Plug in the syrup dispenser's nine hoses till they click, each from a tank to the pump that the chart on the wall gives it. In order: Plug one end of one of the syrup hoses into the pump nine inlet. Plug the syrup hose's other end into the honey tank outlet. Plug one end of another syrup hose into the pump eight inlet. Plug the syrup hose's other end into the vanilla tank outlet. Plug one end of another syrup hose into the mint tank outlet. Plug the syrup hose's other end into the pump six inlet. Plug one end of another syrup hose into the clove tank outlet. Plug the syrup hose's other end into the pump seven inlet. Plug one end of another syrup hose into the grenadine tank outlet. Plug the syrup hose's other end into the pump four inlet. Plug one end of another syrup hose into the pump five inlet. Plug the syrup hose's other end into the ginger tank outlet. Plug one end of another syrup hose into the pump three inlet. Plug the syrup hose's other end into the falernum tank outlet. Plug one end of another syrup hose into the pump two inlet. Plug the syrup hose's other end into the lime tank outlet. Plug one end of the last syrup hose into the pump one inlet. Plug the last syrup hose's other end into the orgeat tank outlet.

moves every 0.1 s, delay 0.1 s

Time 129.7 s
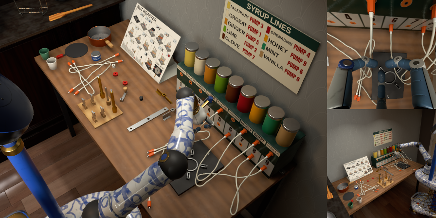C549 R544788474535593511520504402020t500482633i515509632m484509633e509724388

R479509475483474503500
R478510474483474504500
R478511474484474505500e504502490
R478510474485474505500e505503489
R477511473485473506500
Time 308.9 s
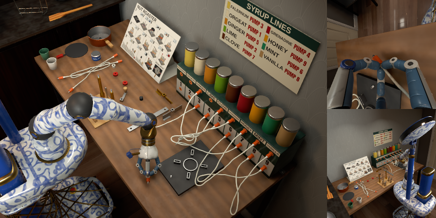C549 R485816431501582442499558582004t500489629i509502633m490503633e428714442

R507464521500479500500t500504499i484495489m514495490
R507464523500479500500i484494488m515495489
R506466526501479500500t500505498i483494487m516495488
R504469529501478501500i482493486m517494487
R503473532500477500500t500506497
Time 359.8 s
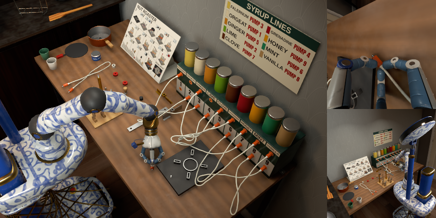C549 R489827451504582443495557582013t500481632i510505633m488506632e437720454

Rt500503499i496499498m503499498
Rt500504498i494498496m505498496
R499500499t500504499m505498497
R500496499
R500492500
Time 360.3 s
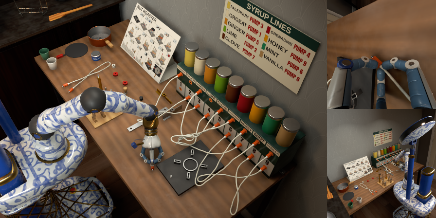C549 R489827451503582443495557582010t500483631i509505632m489505632e437720454

R500490500t500502500m505499498
R500490500i495498497
R500491500
R500494500t500502500m506498497
hold
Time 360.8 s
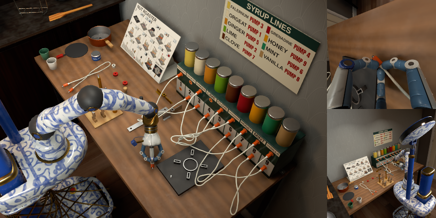C549 R489822451503582443495557582008t500485631i509504632m490505632e435718454

Ri494497497
hold
R500498500t500503499i492496496m507497496
R501490502500497500500t500506496i488494491m512494492
R502479505500492500500t500507496i487493490m513494491
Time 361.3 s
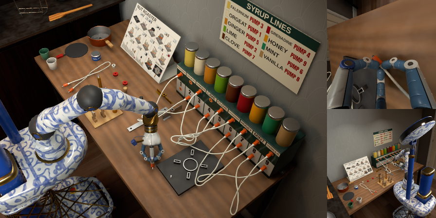C549 R489821451504582443494557582007t500486631i509504633m489504633e434717454

R503469507500487500500t500507496i486493489m514494490
R504461509500484500500t500504499i485494489m515495490
R505458510500484500500t500504499i484494488m516495489e473478498
R506459512500483500500t500505498i483494487m516495488
R509462513500479500500t500506497i482493486m517494487
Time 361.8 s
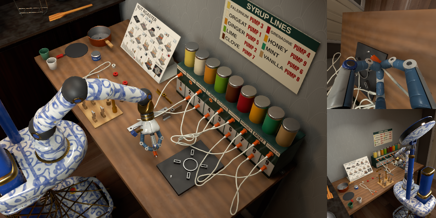C549 R491802456519582446473558577002t500491629i509502633m490502633e423707455

R512466515500476500500i481493485m518493486
R515470518500472500500t500507496i481492484m519493485
R517474520500470500500i480492483m520493484
R518475521500470500500t500508495i479491482m520492483
R519475521501471500500m521492482e488495492
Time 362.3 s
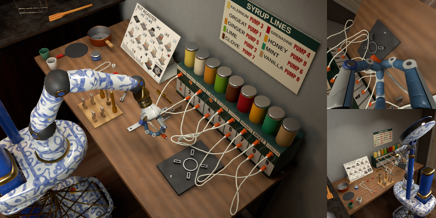C549 R500785466543582462439558554002t500492629i509502634m491502634e410698455

R520476521501472500500t500509495i478491481
R520478519501473500500i477490480m522491481
R519487518500476500500
R520497517500479501500t500509494m522491480
R527506520499479502500t500510494i477490479
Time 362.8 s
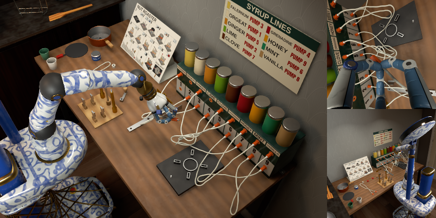C549 R510775478555582486420557518001t500492629i508502634m491502634e407698450

R533512525498476502500
R535515528498475502500
R536516528499474500500
R536515528499474498500
R536514529498475497500
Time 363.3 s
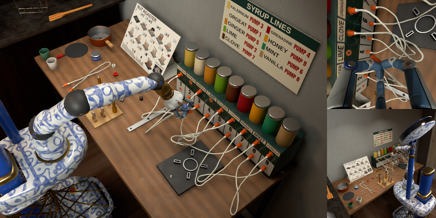C549 R529781493553584509419554477001t500492629i508502635m491502634e426712443

R535514529499475496500m523490479
R533514526499477495500
R527512521499484496500
R521510517500491497500
R511505509i476489478
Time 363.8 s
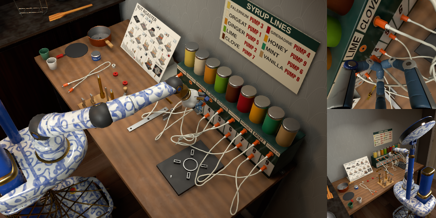C549 R547788508551581527438557447001t500492629i509502635m491502634e445735448

R504501502
R500500500
hold
hold
R504498503499499501500
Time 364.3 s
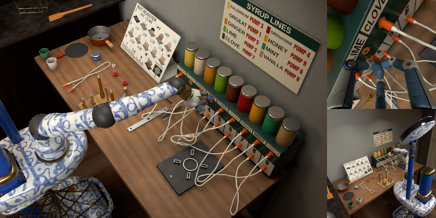C549 R548789508552581528438558447001t500492629i508502635m491502635e446735448

R508497505
R508498505499500501500
R506499504
R506499504
R506500506
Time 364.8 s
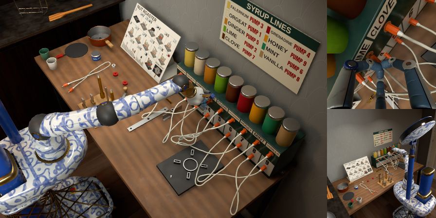C549 R551788510550582527438556446001t500493629i508502635m491502635e448739453

R506501507
R507501508
R508501509
R509502509
R507502508
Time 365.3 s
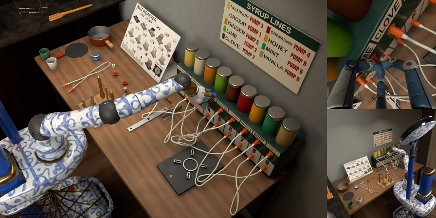C549 R553787512550582527437556446001t500494629i508504635m491504635e450741457

R506503507t500508494
R501502502
R497502498
R497502498
hold
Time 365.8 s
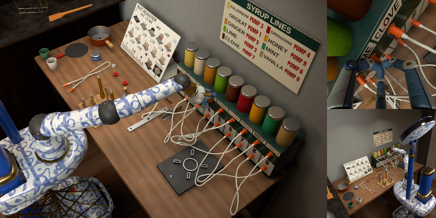C549 R552788512551582527438556446001t500493629i508503635m491503635e449740456

R499500500
Rt500510493
R499500500i476489478m523490479
Rt500505496i483493484m517493485
R498500499t500496500i496500493m504501493
Rt500490503i506506498m495506498
R498499498t500490503i507508498m493508498
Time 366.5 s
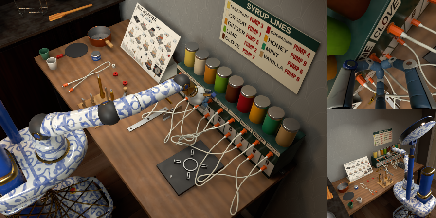C549 R552788511550582527438556446003t500491629i509502633m490502633e449740455

R498499498t500491504i508508500m493508500
R498498498i504503501m496503501
R496492498t500499501
R492486497
R487485500
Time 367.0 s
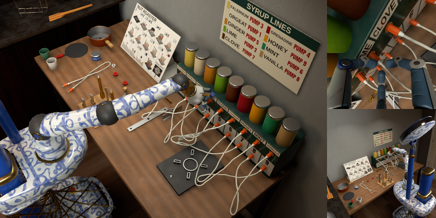C549 R550785510551582527438556446021t500481633i516510633m484509633e448738453

R482489505501501502500
R475496514502506505500
R468501523504511508500
R461505529504513510500
R458507532504513510500
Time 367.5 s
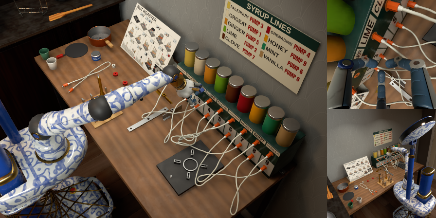C549 R536783518547585525428553456021t500482633i516509633m484509633e443729452

R457507533504513509500
R457507533503512509500
R457508533502511508500
R458509534502511508500
R457509535502511508500
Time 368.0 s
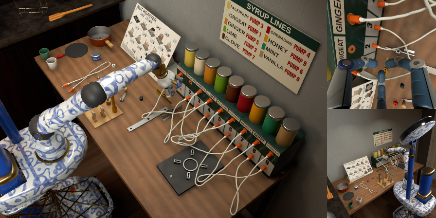C549 R512788536538590520412542478021t500482633i516509633m484509633e437719460

R458509534502511507500
R458509533502511506500e495496520
R458509533502510507500e496498521
R458509534502510507500e495498525
R458510534501510506500e494499527
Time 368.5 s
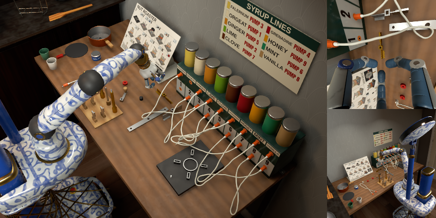C549 R488793554530594517405531499021t500482633i516509633m484509633e433715472

R457510534501510506500e495501528
R457510534501511506500e495503528
R458511534501511506500
R458511534500511506500
R458511534500511506500
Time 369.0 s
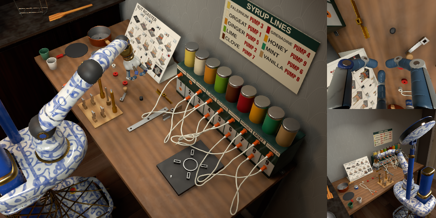C549 R464799573523597512404520519021t500482633i516509633m484509633e429716488

R458511534501511505500
R459511533501511505500
R458512533500511506500
R458512534500512506500
R458512534500513505500
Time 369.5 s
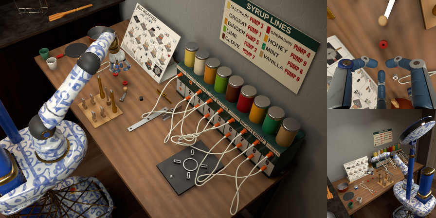C549 R441806591515599508409510540021t500482633i516509633m484509633e424722506

R458514533499514505500
R458514533499515506500
R460515532499516507500
R463516530499517507500
R472516523499514505500
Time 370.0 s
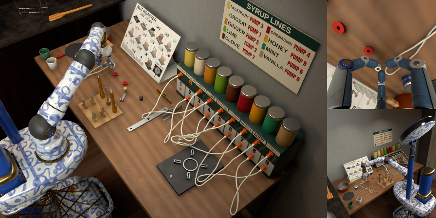C549 R417813609504600502424502565021t500482633i516509633m484509633e415734526

R482513515499509503500
R491507507500505502500
R497502502
hold
hold
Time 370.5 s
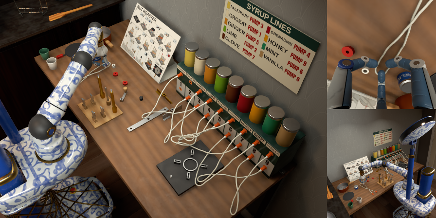C549 R410818615500600500433500574021t500482633i516509633m484509633e408743534

hold
hold
hold
R500499501
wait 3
R502508502
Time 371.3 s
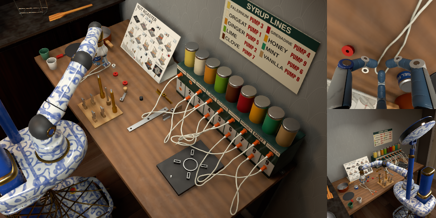C549 R410818615500600500432500574021t500482633i516509633m484509633e408743534

R503515504500499500500
R503518505
R502517504500499500500
R501516502
R500513501
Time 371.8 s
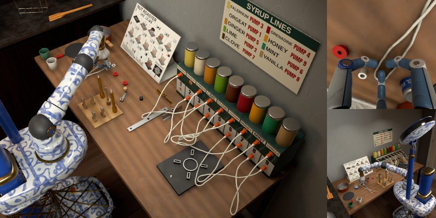C549 R412826617500600500431500573021t500482633i516509633m484509633e408749537

R500508500
hold
hold
Rt500506500i495497500m504497500
hold
Rt500505500i495497500m505497500
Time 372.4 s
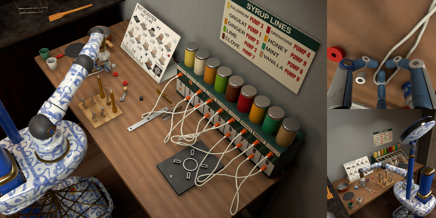C549 R412829617500600500431500573014t500486633i513508633m486507633e408751537

Rt500505500i495497500m505498500
Rt500505500i495497500m505498500
Rt500505499i495497499m505497499
Ri494496499m506496499
Rt500501498i498499498
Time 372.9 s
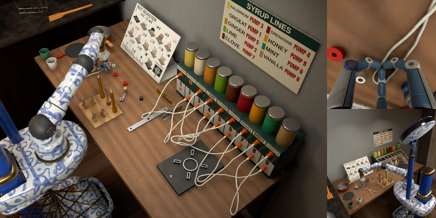C549 R412829617500600500431500573006t500489634i510506634m491506634e408751537

Rm506496498
Rt500504497i496497497m503498497
R500501499t500507496i493495495m505497495
Rm505497495
R500498500
R500494500
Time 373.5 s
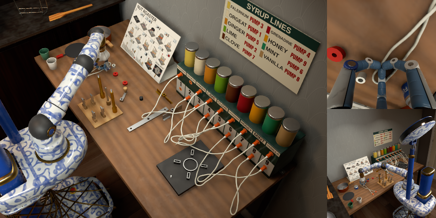C549 R412829617500600500431500573003t500490633i508506633m493505633e408751537

R500490500
R500489499
R500489500
R500488500
R500490500
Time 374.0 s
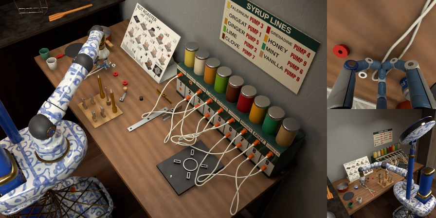C549 R412824617500600500431500573003t500490633i508506633m493505633e408749537

R500494500
hold
hold
hold
R497490497501500499500
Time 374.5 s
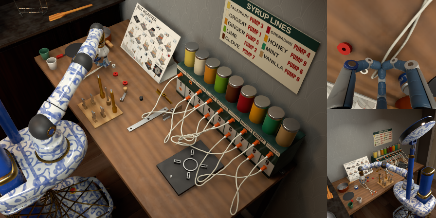C549 R412821617500600500431500573003t500490633i508506633m493505633e407748537

R493479495503499499500
R489469492504499499500
R487464491504499499500
R486461490505499499500
R486461489505499499500
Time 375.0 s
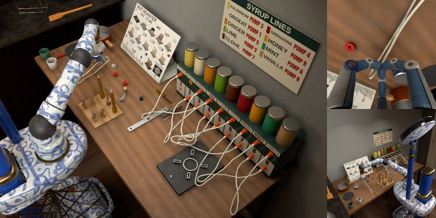C549 R407809614502600506430497572003t500490633i508506634m493505633e408735530

R485461488505498499500
R485462488505498499500
R485462487505498499500
R486462487506498499500
R488461487506497499500
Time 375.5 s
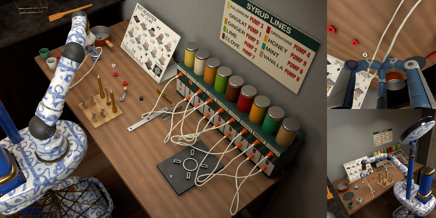C549 R399788608504598517428491569003t500490633i508506633m493505633e406717517

R489460488505496499500
R490460489505494497500
R492460490505491496500e494484478
R495458491506490495500
R497459492505490495500
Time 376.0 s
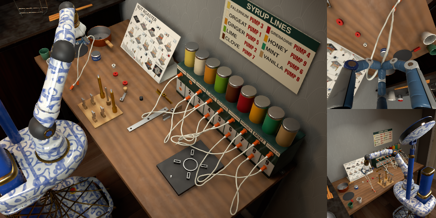C549 R393765602507595529421488559003t500490633i508505633m493505633e402705503

R499459493505491496500
R502458494505489495500
R507459494503484492500
R510460495501479489500
R514460496499477487500
